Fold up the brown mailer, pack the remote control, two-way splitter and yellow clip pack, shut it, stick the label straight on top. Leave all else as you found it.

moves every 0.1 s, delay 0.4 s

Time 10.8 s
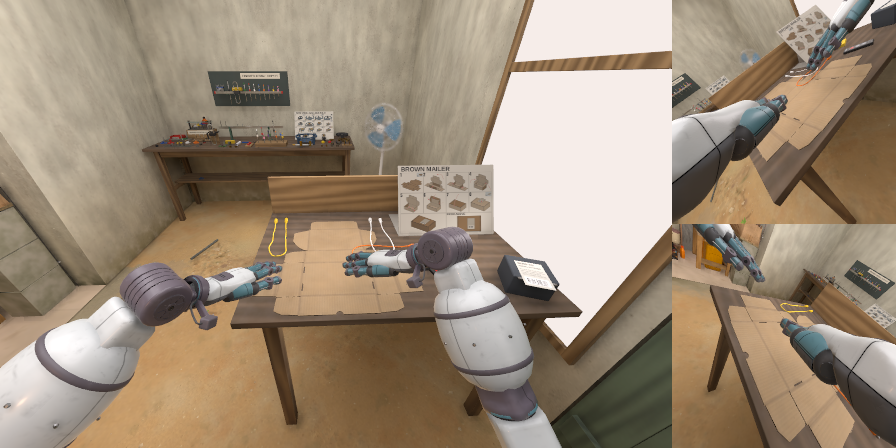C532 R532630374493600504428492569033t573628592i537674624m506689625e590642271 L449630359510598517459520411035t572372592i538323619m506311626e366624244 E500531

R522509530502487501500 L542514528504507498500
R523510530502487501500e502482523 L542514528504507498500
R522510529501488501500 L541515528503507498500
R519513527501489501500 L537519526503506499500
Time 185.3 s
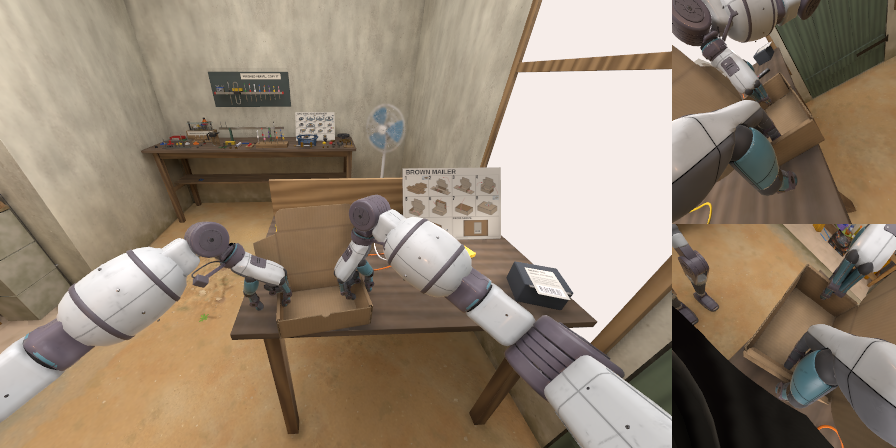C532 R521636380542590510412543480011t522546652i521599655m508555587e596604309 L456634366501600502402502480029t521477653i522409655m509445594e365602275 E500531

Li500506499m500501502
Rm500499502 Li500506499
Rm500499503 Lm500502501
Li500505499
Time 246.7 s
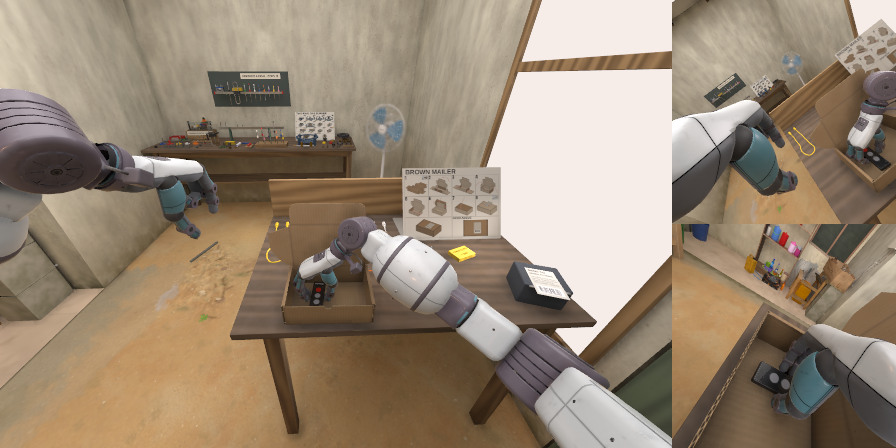C532 R485642379500600500400500507050t521521653i530592654m506592654e591609306 L432561357504597525485526405031t521477653i521407655m509446593e342570260 E500531

Rt500503500i500501500
Rt501508500i500497500m500498500
Rt501511499i500493500m500497500
R500501500t501513498i500491499m500496499
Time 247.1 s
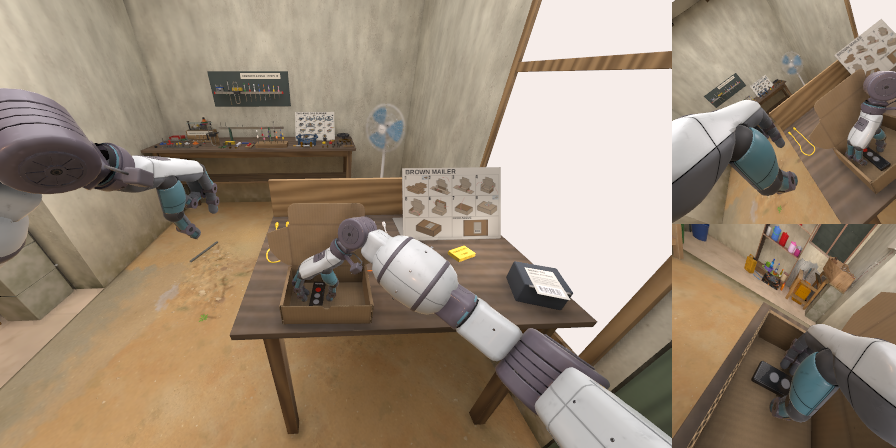C532 R485642379500600500400500507055t521519653i530596655m506594654e591610306 L432561357504597525485526405031t521477653i521407655m509446593e342570260 E500531

R501493500
R501480500t499493501i500501500m500502500
R500464500t499490502
R501455500t499490501i500504501m500502501
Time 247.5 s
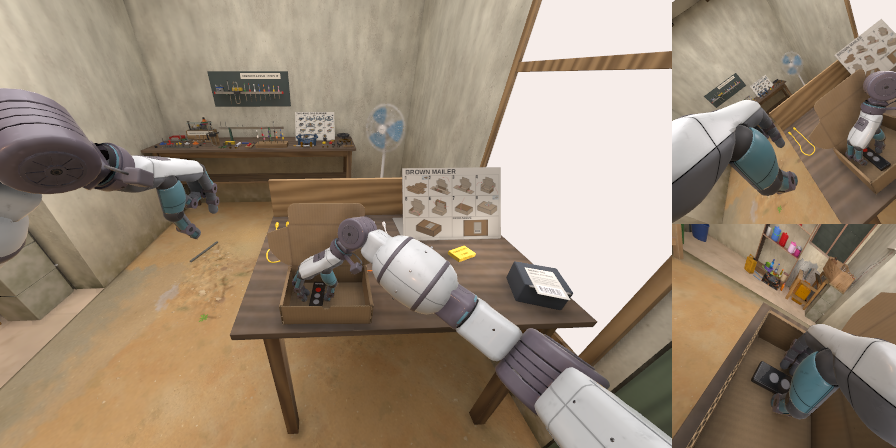C532 R485642379500600500400500507038t522532652i530590654m506591654e591609306 L432561357504597525485526404031t521477653i521407655m509446593e343570260 E500531

R508452499500501500500t500497500i500501500
R517456499500502500500
R533471499500504500500e526486497
R546487498499505500500e536492487
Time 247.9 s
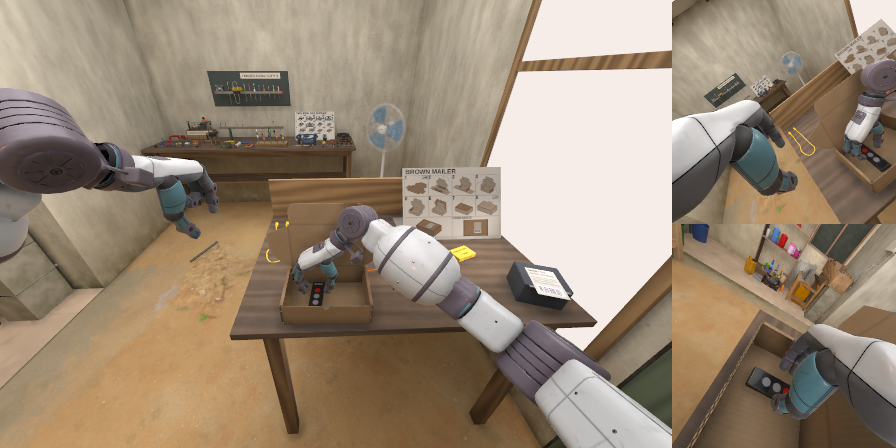C532 R485629379500600501400500507049t521523653i530593654m506593654e592604309 L432561357504597525485526405031t521477653i521407655m509446593e342570260 E500531

R553496498499506500500
R553499498499506500500
R553501498499506500500
R552501498500506500500
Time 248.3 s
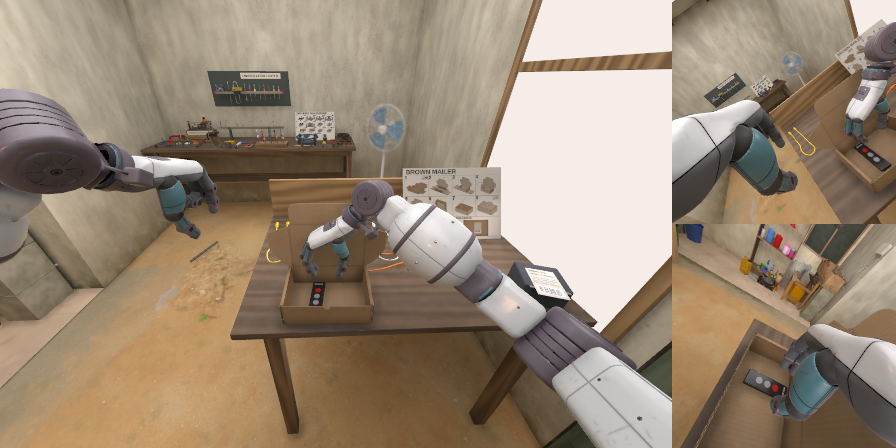C532 R499616378500600501401500513050t521522653i530593654m506593655e603599308 L432561357505597525485526405031t521477653i521407655m509446593e343570259 E500531

R553500498500506500500
R553500497499506500500
R553500498499506500500
R552501498500506499500
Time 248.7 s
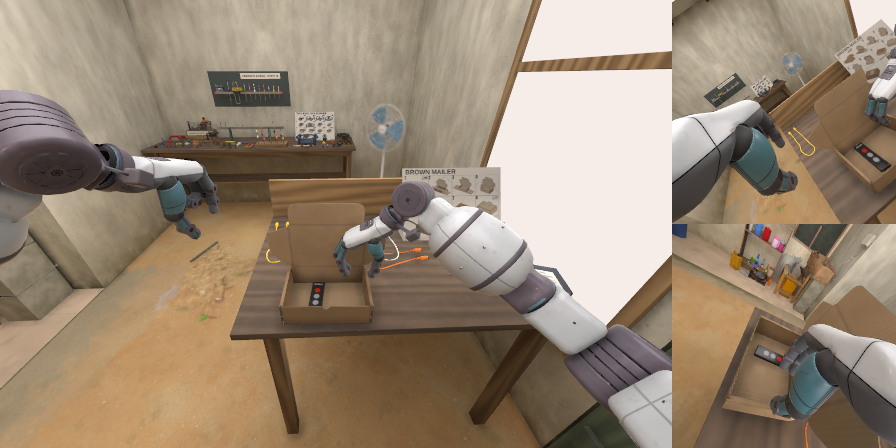C532 R522615378500600501402500522050t521522653i530592654m506593655e619599298 L432562357505597525485526405031t521477653i521407655m509446593e342570259 E500531

R552500498500506499500e531490475
R553500498500506500500e530488474
R553500498500506500500
R553500497500506500500
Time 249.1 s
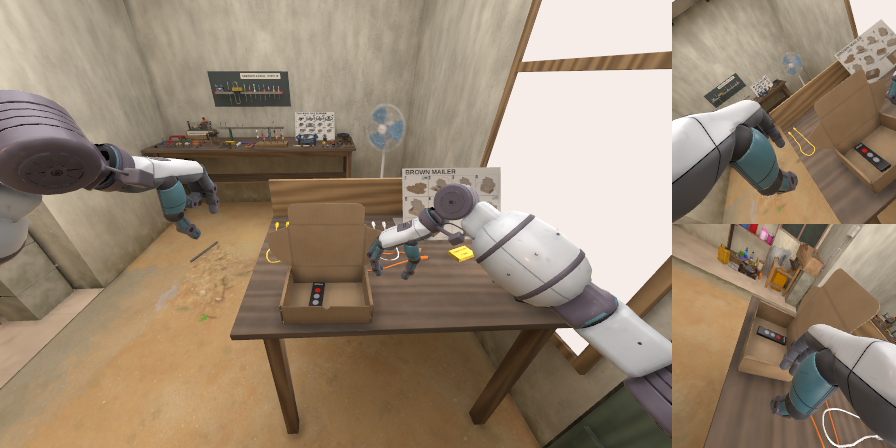C532 R545615377500600501405500531050t521522653i530592654m506593655e633597286 L432561357505597525485526405031t521477653i521407655m509446593e342570259 E500531

R552501497499506500500
R553500498499506499500
R553500499500506499500
R553500498500506500500
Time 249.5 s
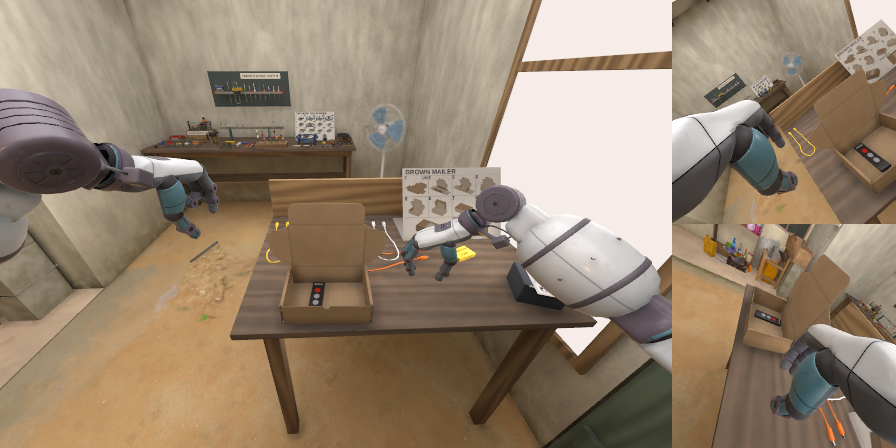C532 R568615376500600501408499539050t521522653i530593654m506593655e645592275 L432561357504597525485526405031t521477653i521407655m509446593e342570260 E500531

R552500498500507500500
R552500499500507499500
R551500506500508499500e511487487
R548500515500510500500e506490496
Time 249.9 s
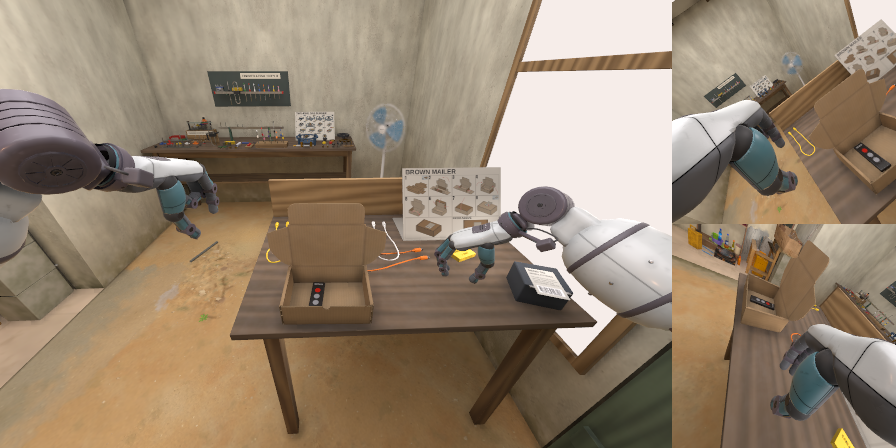C532 R591615375500600501412499547050t521522653i530592654m506593655e653588264 L432561357504597525485526405031t521477653i521407655m509446593e342570259 E500531

R536500529500512500500
R524501542500514499500
R510501551500515499500
R501501554500514499500
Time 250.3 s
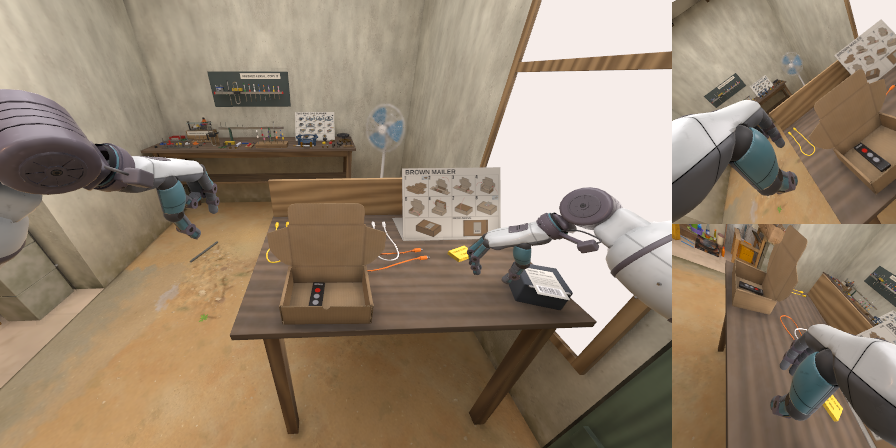C532 R613615378500600501419499558050t521522653i530592654m506593655e658583259 L432561357504597525485526405031t521477653i521407655m509446593e342570260 E500531

R497500554501514499500
R497499554501514499500
R497500554501514498500e472493540
R497499554501514498500e471489539
